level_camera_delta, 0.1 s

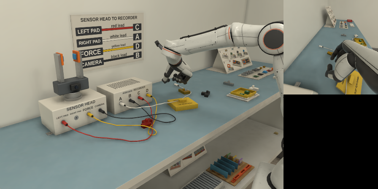R 154 389 1246, -30 85 43, 82 0 57, 9, tips 25 45 155, 25 89 157, 9 62 106, -14 57 94, -31 55 85. Base. Camera 488, 0 35 94, 100 1 0

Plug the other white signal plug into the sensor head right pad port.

R528500540501502500501t500500500i500500500m500500500r500500499l500500500 B500500500
